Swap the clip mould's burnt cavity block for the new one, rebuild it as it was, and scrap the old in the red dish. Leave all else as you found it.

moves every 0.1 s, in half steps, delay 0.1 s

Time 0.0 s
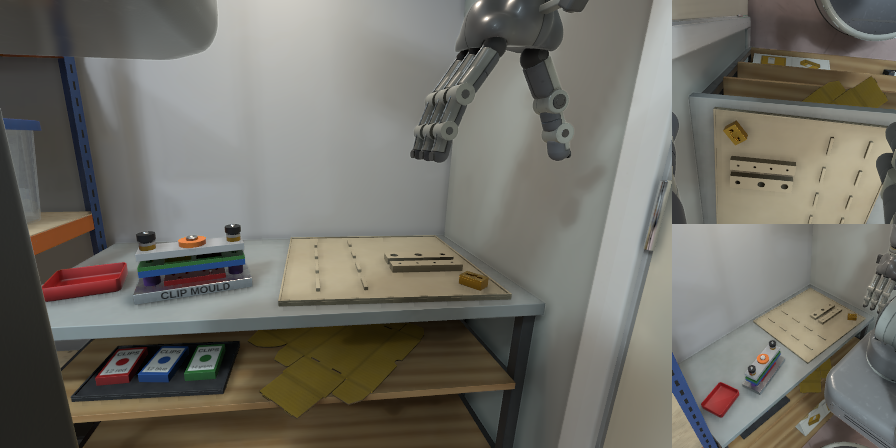C514 R551501359500600500401500485153t500408676i530590678m500590678r470590678e517364296

hold
Ri500503499r500503499
Ri500513494r500513494
Ri500520490r500520490
Ri500528482r500528482
Ri500522485r500522485
Ri500515489r500515489
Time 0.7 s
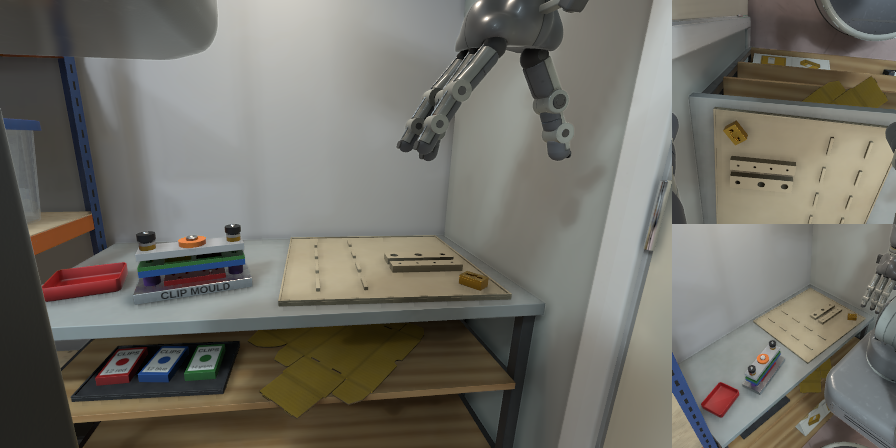C514 R551501359500600500401500485153t500407676i530614666m500590678r470614666e517364296

Ri500507494r500507494
hold
Rt500501500m500499500
R489500504500502500500t500509500m500491500
R472502507500508500500t500512500m500488500
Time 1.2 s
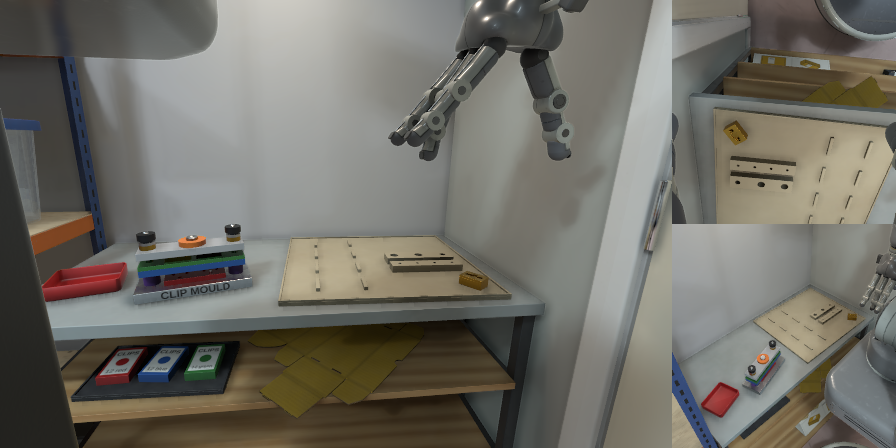C514 R551501359500600500401500486153t500408676i530621661m500589678r470621661e517364296

R450502514500514500500t500511500m500489500
R426504523500520500500t500509499m500490499
R404504530500526500500t500508499m500490499
R389506532500532500500t500507499m500489499
R382506534500534503500t500506500m500488500
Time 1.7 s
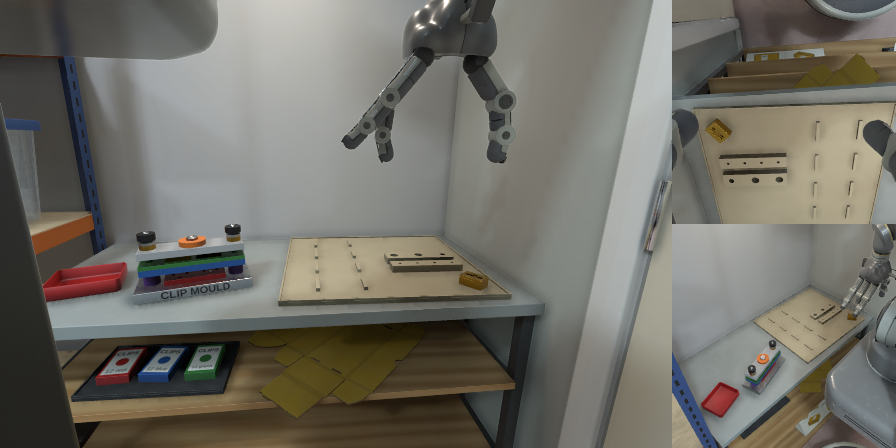C514 R532502365500600500400500505123t500424676i530620661m500570678r470620661e510360302

R380506536500534503500t500507500m500487500
R380506536500534503500t500508500m500487500
R380506536501532501500t500509500m500488500
R382506534501532501500t500509500m500487500e460494542
R380506536500534503500t500509500m500488500e462498543
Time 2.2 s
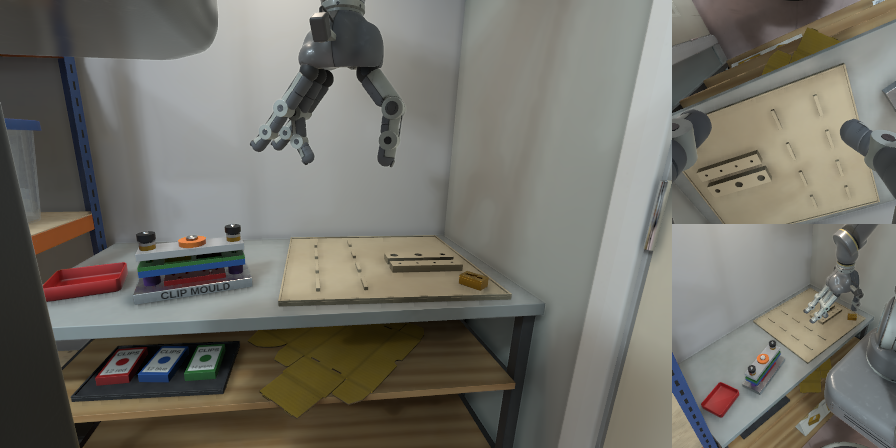C514 R498504375500600500407500537095t500434676i530620661m500552678r470620661e496355315

R382506534500534503500t500509500m500488500e459500546
R380506536501534501500t500510500m500488500e455502548
R380506536501534501500t500510500m500495500
R380506536500534503500t500510500m500495500
R382508534500534503500t500511500m500496500
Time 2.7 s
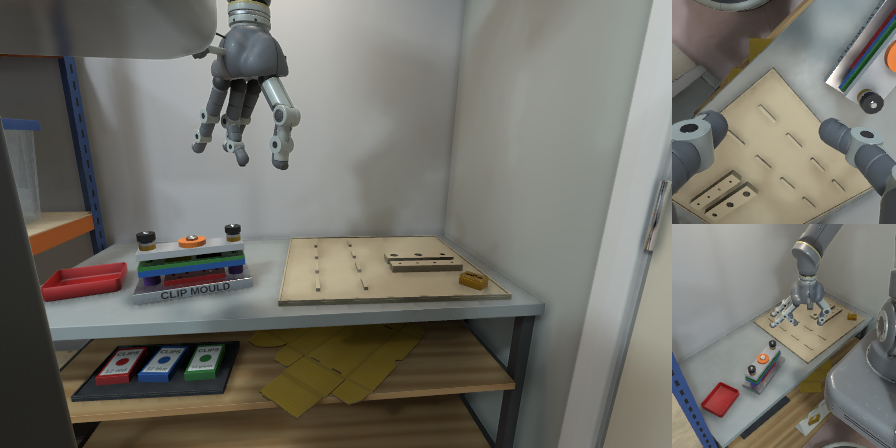C514 R465505385500600501424499565067t500447676i530620661m500537678r470620661e483355328

R380506536501534501500t500512500
R380506536501532501500t500512500m500498500
R382506534503532503500t500501500m500498500
R390506531503530503500t500507498i500502498m500486497r500502498
R404504527501528501500t500505500i500504496m500500501r500504496
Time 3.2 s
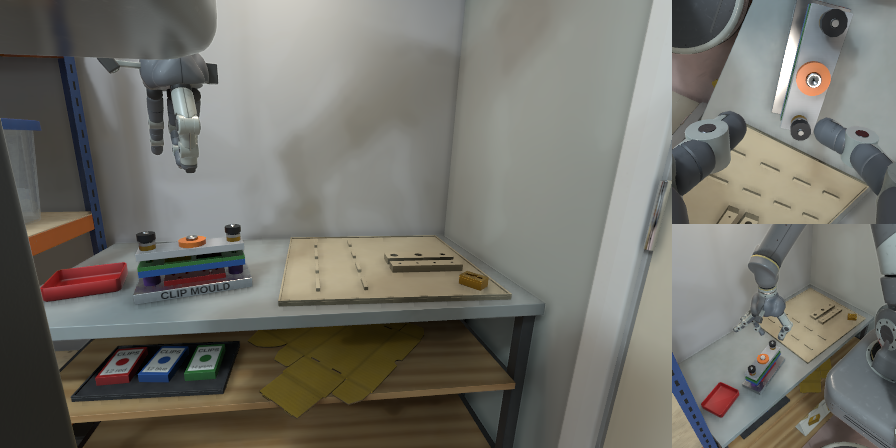C514 R429508395499600502451498587049t500459676i530620661m500531677r470620661e463360344

R428502522501520501500t500509499i500503497m500491498r500503497
R453502514501512501500t500503500i500505496m500507501r500505496
R476500509501508501500t500501500
R492500503
Ri500504496r500504496
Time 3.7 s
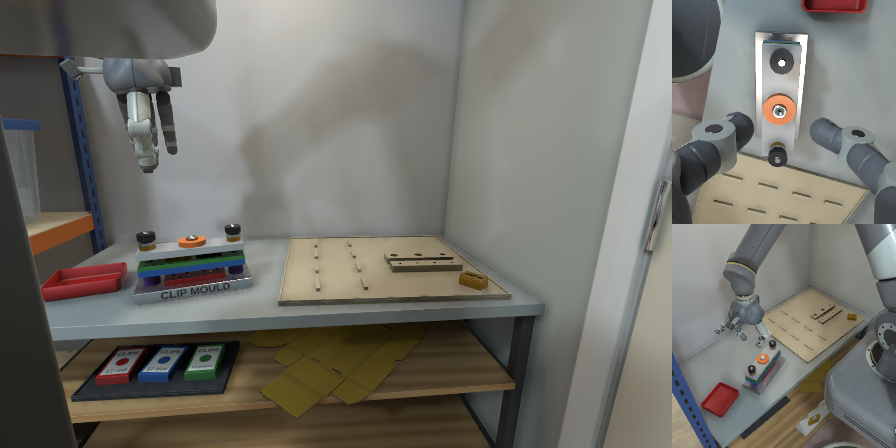C514 R417508399499600502462498593043t500465675i530622660m500531678r470622660e456362348

hold
Ri500503497r500503497
Ri500504496r500504496
Ri500503497r500503497
R499508499500518500500i500505496r500505496
R494522498500546500500
R493532496500568500500i500504497r500504497e470512513
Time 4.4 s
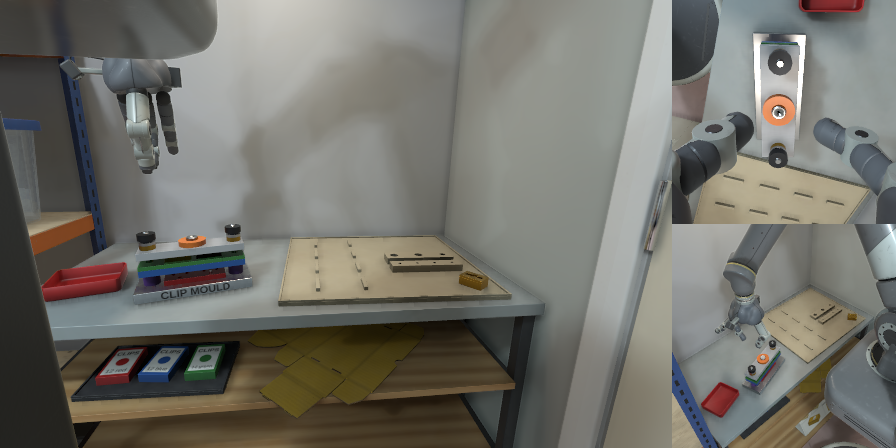C514 R417509399499600503467497594045t500465675i530622660m500533678r470622660e455363348

R491536498500578500500i500501499r500501499
R493538496500582500500
R493538493500584500500
R491538495500584500500
R491540495501584499500
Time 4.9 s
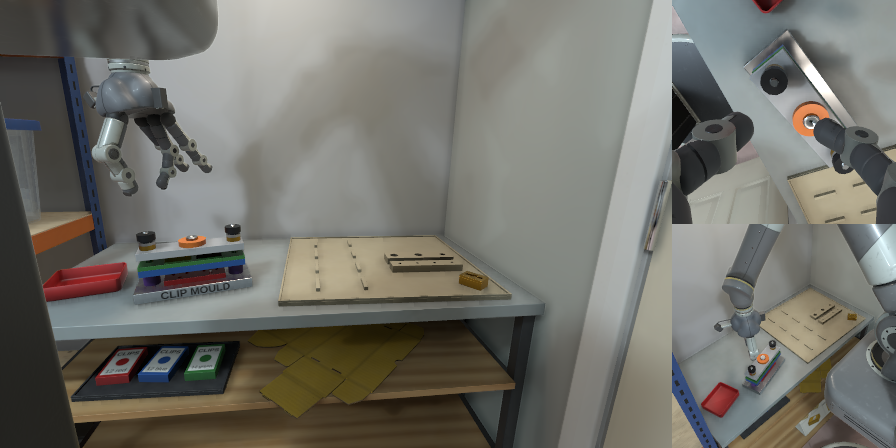C514 R415519398501600502540498592045t500465675i530623658m500533678r470623658e444367352

R493538496501584499500
R493538496501584501500
R494538498501582501500
R496540496500582500500
R496540499501582499500e461528511
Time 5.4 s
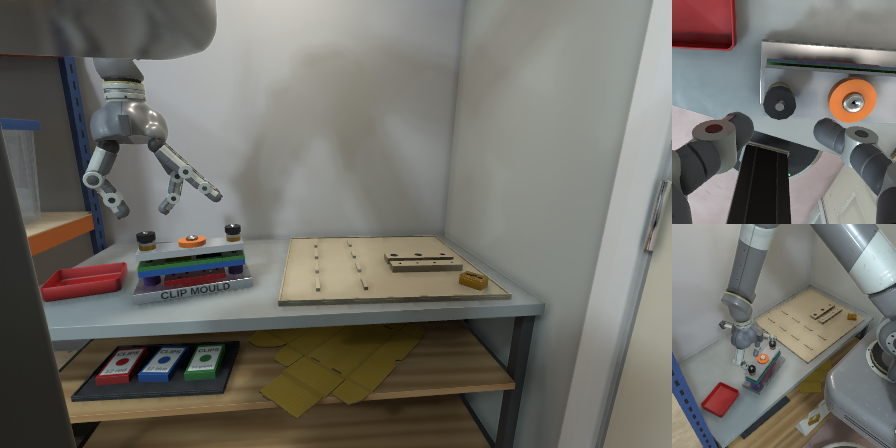C514 R413530397502600501594498533045t500465675i530623659m500533678r470623659e430373355

R497538500501580499500e467528511
R499532499500566500500e472526510
R501528499500546500500
R501518499500526500500
hold
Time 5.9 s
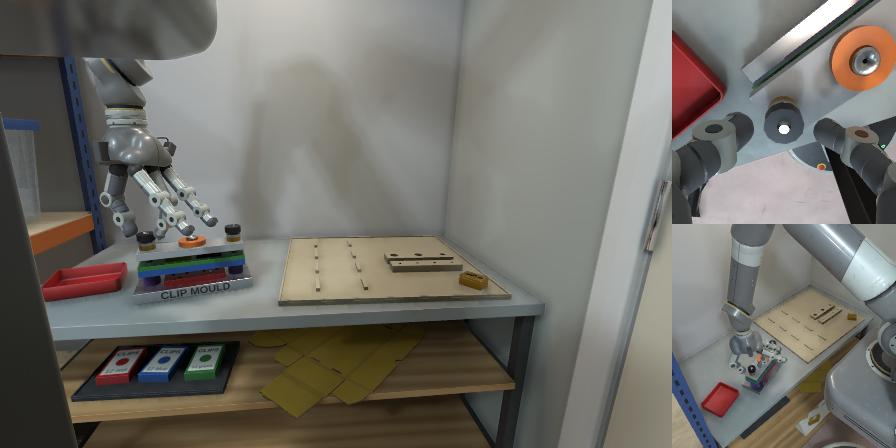C514 R412540397503600499594497467045t500465675i530623659m500533678r470623659e422381358

hold
R501500501
R501502501t500508500m500492500
R501504501t500511500m500489500
Rt500511500m500489500
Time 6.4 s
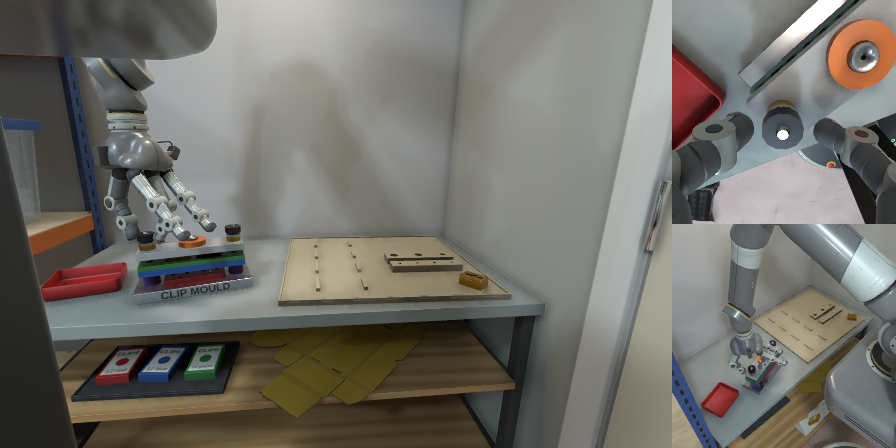C514 R412541397502600499593497463043t500466675i530623659m500532678r470623659e421382359

R500500500t500503500i500501499m500495499r500501499
Rt500510496i500498501m500484493r500498501
Rt500521491i500495504m500468485r500495504
Rt500527488i500493506m500461480r500493506
R500498500500494500500i500494505r500494505
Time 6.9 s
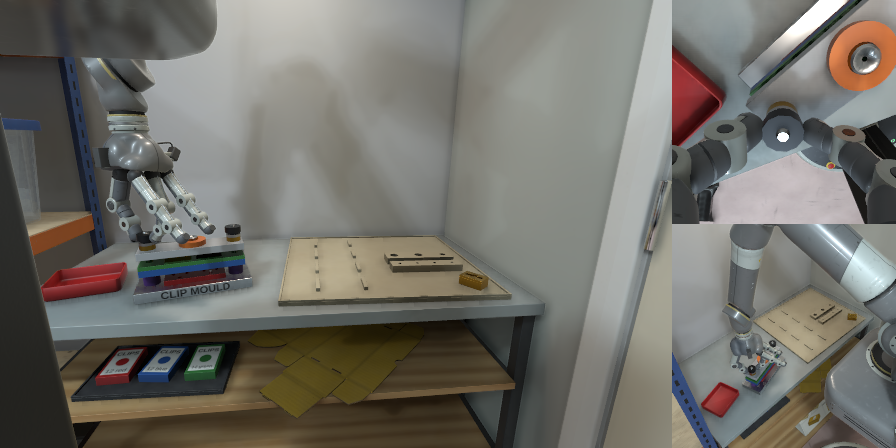C514 R412541397502600499593497464026t500474675i530618663m500523677r470618663e421382359

R500498500500460500500t500527488i500495504m500460480r500495504
R500498500501422501500i500495503r500495503
R501498499501406501500m500461480
R501498499500404500500i500498501r500498501
R500498500500404500500r500494503
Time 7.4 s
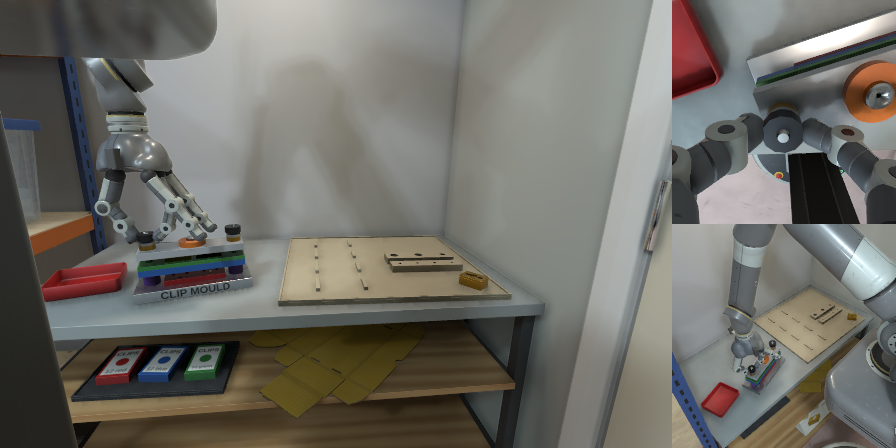C514 R412541397502600500599498513024t500474675i530606671m500522677r470609670e425381360

R500498500500404500500r500493504
R501498501500404500500e539500513
R501498501500404500500r500494503
R501498501500406500500
R501498501500406500500
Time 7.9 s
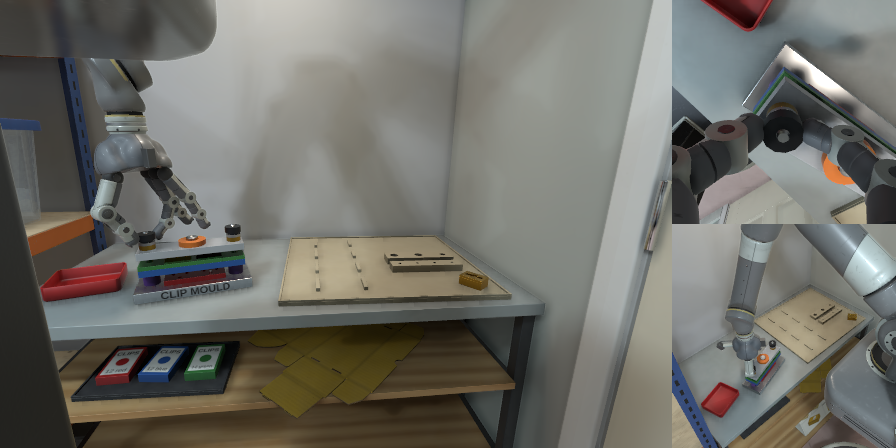C514 R412541397502600502548497588024t500474675i530603673m500522677r470602673e434381363

R501498501499406501500r500496502
R501498501499404501500
R501498501500404500500
R500498503500412500500
R500498503500448500500e533506511
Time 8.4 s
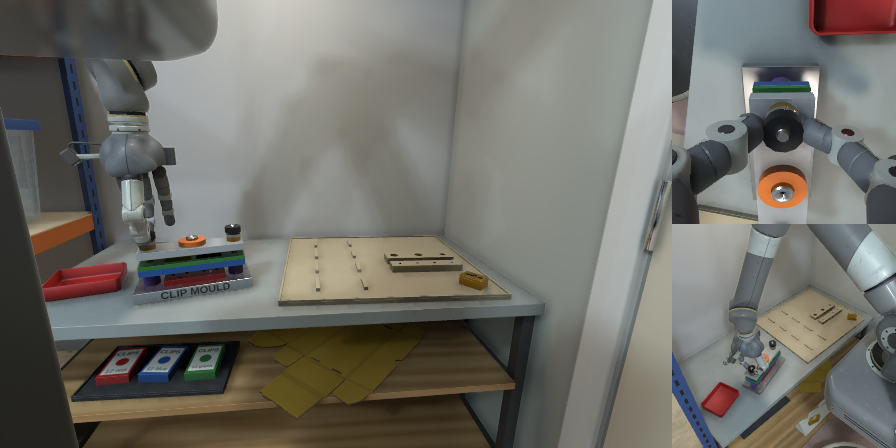C514 R412541397499600502458497591024t500474675i530603673m500522677r470596676e445383367

R500498503500484500500
hold
R500498503500502500500
Rt500521492i500504498m500470487r500499500
Rt500507498i500501499m500489497
